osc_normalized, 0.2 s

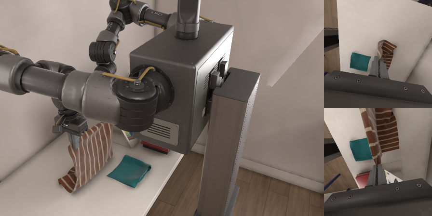R 411 -89 271, 0 0 -100, 100 0 0, 3. L 411 134 270, 0 0 -100, 100 0 0, 2. Base. Camera -228 745 977, 36 -76 -54, -90 -44 2

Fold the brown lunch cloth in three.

[0.065, 0.003, -0.094, -0.004, -0.018, -0.003, 0.99, 0.068, 0.001, -0.093, 0.006, -0.015, 0.001, 1.00, 0.000, 0.000, 0.000]
